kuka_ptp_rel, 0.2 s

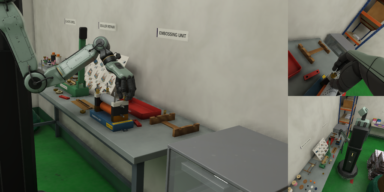R joints -70 10 115 -32 -97 42, 348 439 150, 6 1 -100, 96 27 6, 28, tips 20 33 149, 31 79 150, 8 80 150, -13 48 80. Torso joints 688. Base. Camera 1542 -279 534, -79 55 -26, 56 83 3

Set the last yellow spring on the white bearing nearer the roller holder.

PTP_REL {A1 -0.21, A2 2.14, A3 2.02, A4 -0.47, A5 -3.60, A6 -2.13}
GRIP(27.7)
